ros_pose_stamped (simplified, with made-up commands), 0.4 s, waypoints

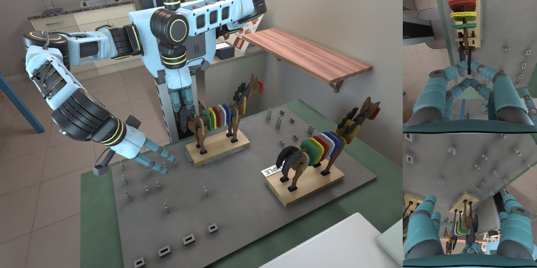R 519 -261 1015, -24 36 -90, -84 -55 0, 112, tips 18 -67 131, 19 66 131, -19 66 131, -19 -67 131. L 421 -123 1063, -4 0 -100, 100 -9 -4, 0, tips 19 6 130, 19 -8 131, -19 -4 130, -19 5 130. Base. Camera 922 -252 1419, -69 25 -68, 40 91 -7
right_pose: {position: {x: 0.5187, y: -0.2605, z: 1.0151}, orientation: {x: -0.857, y: 0.465, z: 0.195, w: 0.104}}
right_gripper: {position: 0.1117}
right_thumb: {thumb_x: 0.0181, thumb_y: -0.0666, thumb_z: 0.1309}
right_index: {index_x: 0.0186, index_y: 0.0663, index_z: 0.1313}
right_middle: {middle_x: -0.0186, middle_y: 0.0659, middle_z: 0.1313}
right_ring: {ring_x: -0.0186, ring_y: -0.0666, ring_z: 0.1311}
left_pose: {position: {x: 0.4205, y: -0.1232, z: 1.0626}, orientation: {x: -0.736, y: -0.676, z: 0.014, w: 0.016}}
left_gripper: {position: 0.0000}
left_thumb: {thumb_x: 0.0186, thumb_y: 0.0060, thumb_z: 0.1300}
left_index: {index_x: 0.0186, index_y: -0.0083, index_z: 0.1310}
left_middle: {middle_x: -0.0186, middle_y: -0.0035, middle_z: 0.1302}
left_ring: {ring_x: -0.0186, ring_y: 0.0055, ring_z: 0.1300}
base: {forward: 0.0000, left: 0.0000, turn_left: 0.000}

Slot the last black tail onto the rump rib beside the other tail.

right_pose: {position: {x: 0.5187, y: -0.2602, z: 1.0151}, orientation: {x: -0.859, y: 0.463, z: 0.195, w: 0.103}}
right_thumb: {thumb_x: 0.0181, thumb_y: -0.0664, thumb_z: 0.1317}
right_index: {index_x: 0.0186, index_y: 0.0671, index_z: 0.1317}
right_middle: {middle_x: -0.0186, middle_y: 0.0666, middle_z: 0.1316}
right_ring: {ring_x: -0.0186, ring_y: -0.0674, ring_z: 0.1315}
left_pose: {position: {x: 0.4206, y: -0.1229, z: 1.0508}, orientation: {x: -0.733, y: -0.680, z: 0.010, w: 0.015}}
left_thumb: {thumb_x: 0.0184, thumb_y: -0.0221, thumb_z: 0.1109}
left_index: {index_x: 0.0176, index_y: 0.0357, index_z: 0.0890}
left_middle: {middle_x: -0.0186, middle_y: 0.0365, middle_z: 0.0919}
left_ring: {ring_x: -0.0186, ring_y: -0.0345, ring_z: 0.0937}
base: {forward: 0.0002, left: -0.0001, turn_left: -0.001}
